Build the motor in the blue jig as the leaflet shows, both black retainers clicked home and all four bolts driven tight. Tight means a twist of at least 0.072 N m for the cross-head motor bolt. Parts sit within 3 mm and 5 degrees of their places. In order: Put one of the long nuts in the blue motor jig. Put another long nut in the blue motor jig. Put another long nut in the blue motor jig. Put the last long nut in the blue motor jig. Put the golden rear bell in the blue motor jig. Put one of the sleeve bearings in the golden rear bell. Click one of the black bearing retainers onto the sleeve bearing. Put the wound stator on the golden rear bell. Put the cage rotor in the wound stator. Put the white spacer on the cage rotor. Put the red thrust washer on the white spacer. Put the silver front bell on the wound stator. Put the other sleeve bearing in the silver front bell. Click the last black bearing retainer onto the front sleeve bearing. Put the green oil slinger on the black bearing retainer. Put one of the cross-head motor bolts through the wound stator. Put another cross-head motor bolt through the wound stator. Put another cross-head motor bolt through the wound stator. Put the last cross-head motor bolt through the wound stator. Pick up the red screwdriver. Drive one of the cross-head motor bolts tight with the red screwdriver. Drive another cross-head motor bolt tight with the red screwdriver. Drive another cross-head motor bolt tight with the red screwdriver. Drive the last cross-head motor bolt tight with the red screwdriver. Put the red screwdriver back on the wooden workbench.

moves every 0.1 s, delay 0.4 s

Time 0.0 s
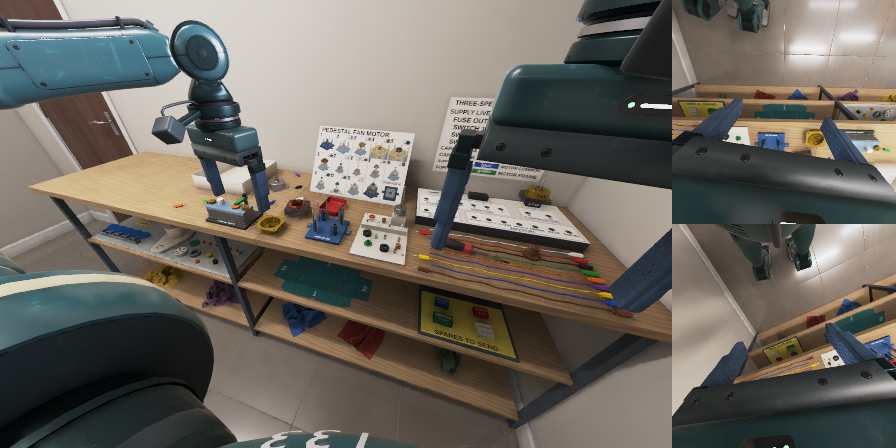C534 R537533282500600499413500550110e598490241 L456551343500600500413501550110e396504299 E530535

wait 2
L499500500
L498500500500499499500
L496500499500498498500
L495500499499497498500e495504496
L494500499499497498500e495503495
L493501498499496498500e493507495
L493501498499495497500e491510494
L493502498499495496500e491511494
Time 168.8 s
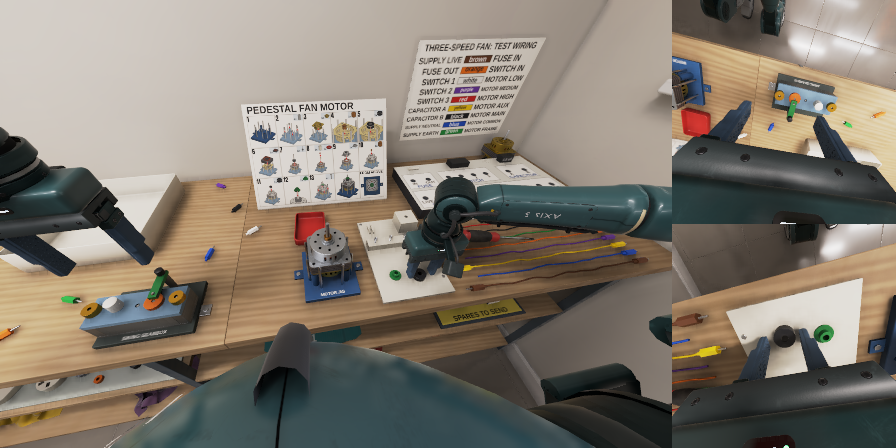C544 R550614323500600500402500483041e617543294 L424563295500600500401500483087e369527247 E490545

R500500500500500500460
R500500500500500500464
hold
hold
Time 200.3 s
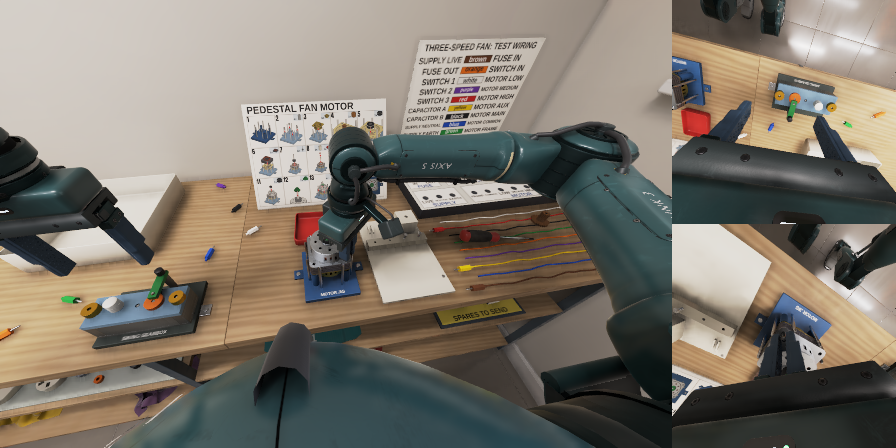C544 R506593320500600500443500418007e581539319 L424563295500600500401500483087e369527247 E490545

hold
hold
R500500500500500500507
hold
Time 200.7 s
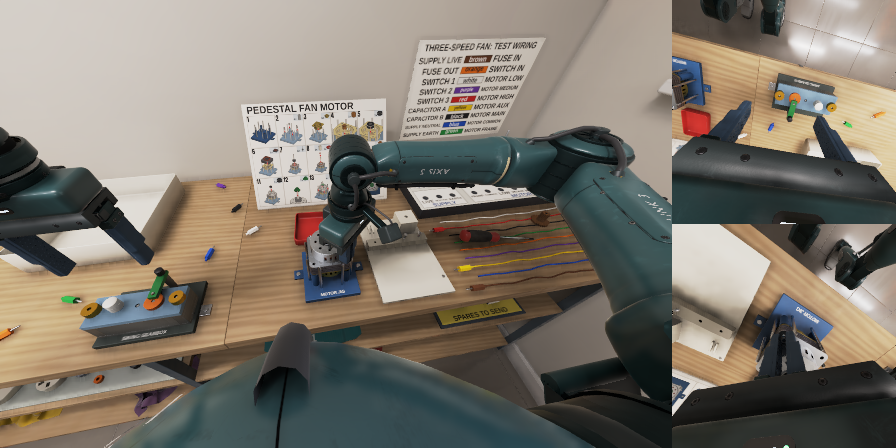C544 R506595320501600500443501418007e581540319 L424563295500600500401500483087e369527247 E490545

hold
hold
hold
hold
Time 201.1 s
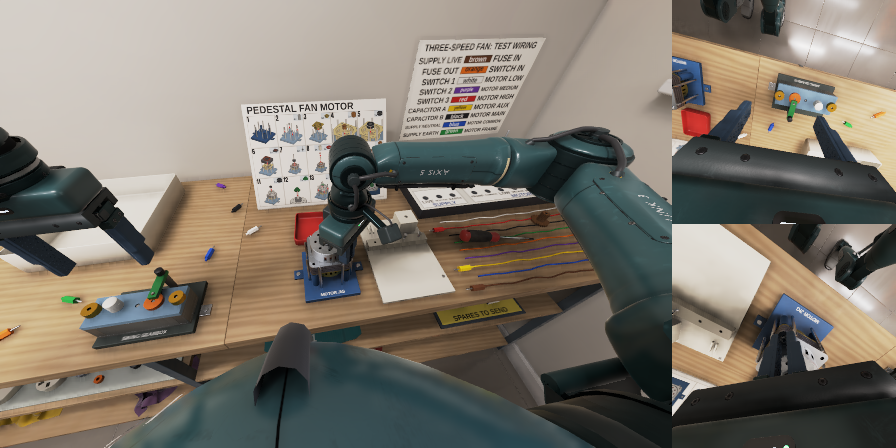C544 R506595320501600500443501418014e581540319 L424563295500600500401500483087e369527247 E490545

R501481501500501500500
R503462502500503500506
R509453506500510500500
R517455511500519500500e514475493
R529470520500532500500
R538487527499543500500
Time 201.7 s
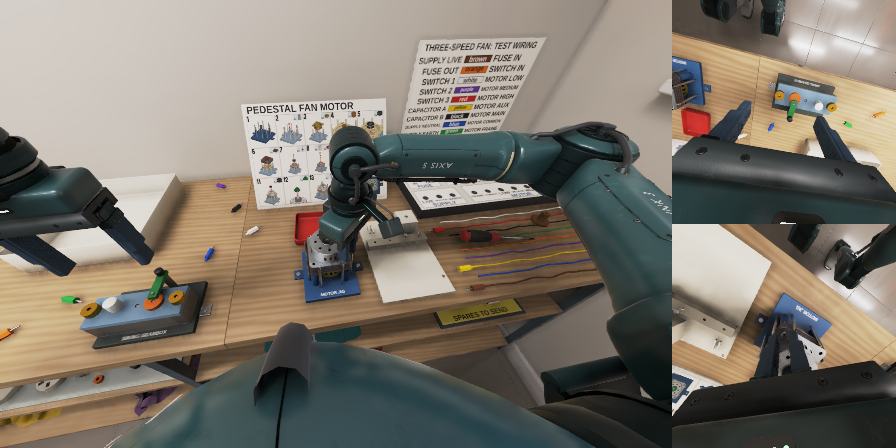C544 R507587321500600501442501419015e582536318 L424563295500600500401500483087e369527247 E490545

R542497530499548500500
R543499530500549500500
R542500530501548500500
R541503530501547500500e522500485
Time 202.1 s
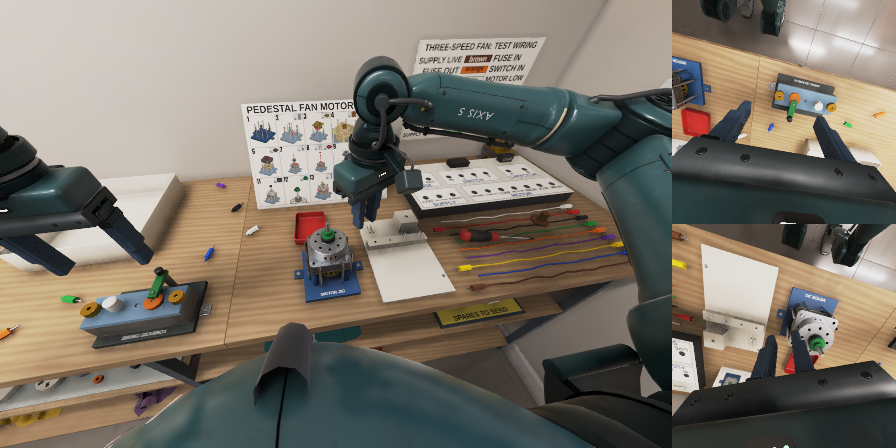C544 R518573329500600500412500453020e591529314 L424562295500600500401500483087e369527247 E490545

R536518526500541500500e517504488
R528534520500532500500
R518547513500520500500
R510552507501511500500
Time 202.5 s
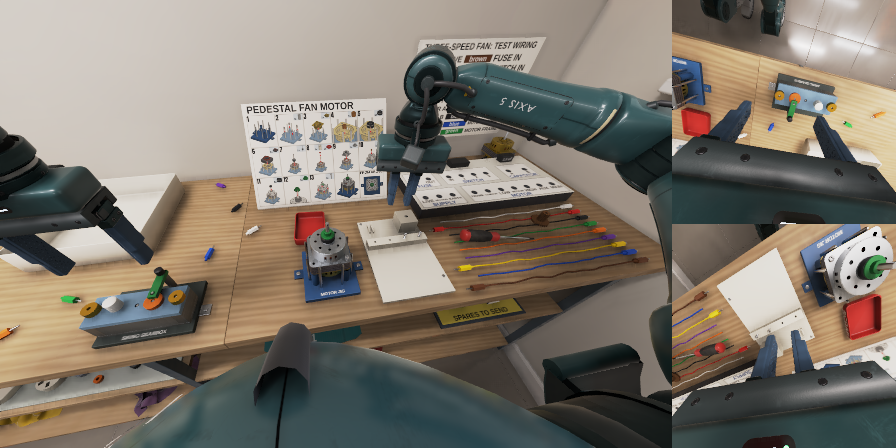C544 R536573342500600500403500524020e602530307 L424562295500600500401500483087e369527247 E490545

R504551503501505499500
R501545501500502499500
R500529501
R500514500
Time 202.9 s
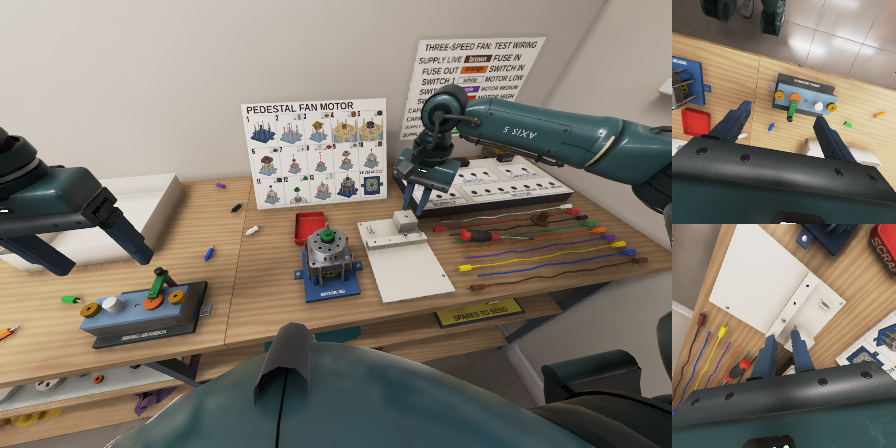C544 R545592348500600500417500555020e606537304 L424563295500600500401500483087e369527247 E490545

R500504500
hold
hold
hold
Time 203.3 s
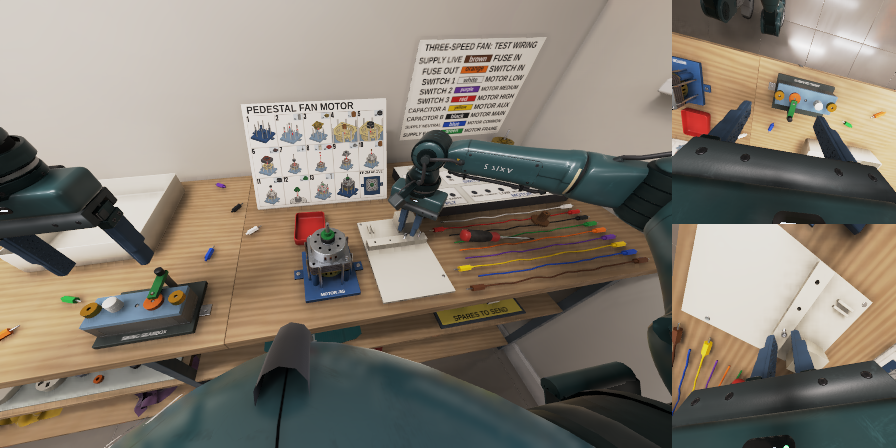C544 R546606349501600499418501557020e606542305 L424563295500600500401500483087e369527247 E490545

hold
R500505500
R501509500500500500492
R501508500
R500503500500500500493
hold
R500499500500500500497
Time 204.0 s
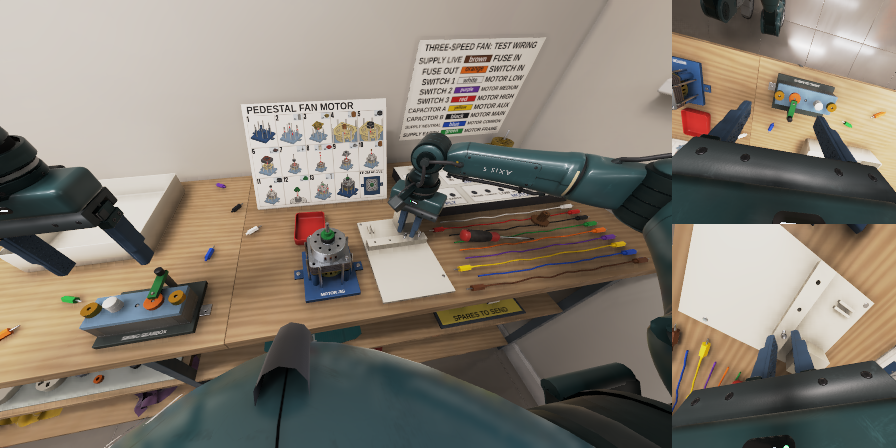C544 R546607349500600500418501557020e606543305 L424563295500600500401500483087e369527247 E490545

hold
R500500500500500500497
hold
hold
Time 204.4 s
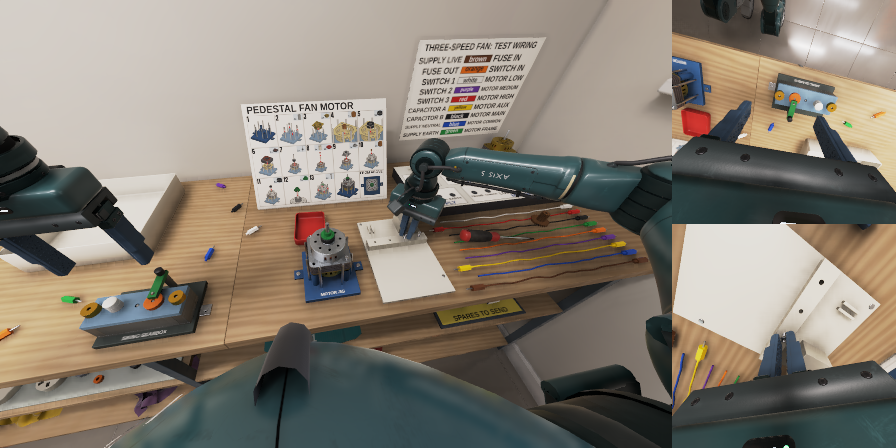C544 R546609349501600500418501557008e606543305 L424563295500600500401500483087e369527247 E490545

R499482500
R496463499
R487455497e496481505
R476456493e487480510
R464462491
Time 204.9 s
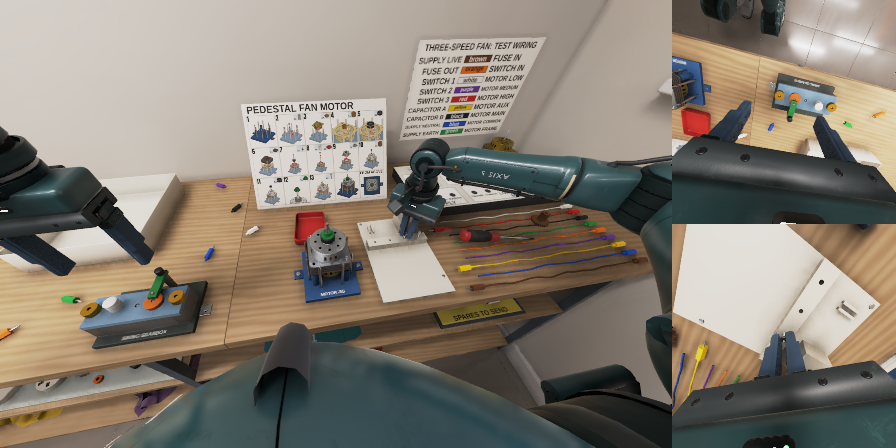C544 R546606348500600499418501557008e606542305 L424563295500600500401500483087e369527246 E490545

R455471489
R450479487500500501500
R449484486
R448488487
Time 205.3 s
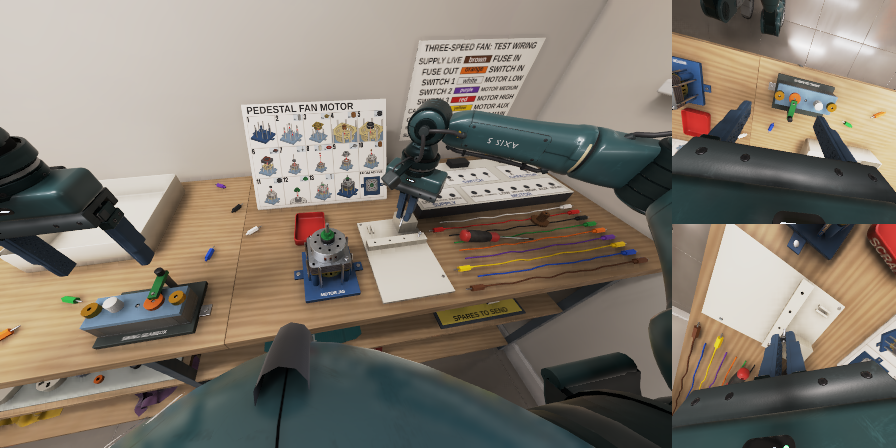C544 R536587346501600500418501557008e601535309 L424563295500600500401500483087e369527247 E490545

R449493487
R464508490
R481522495
R494522499
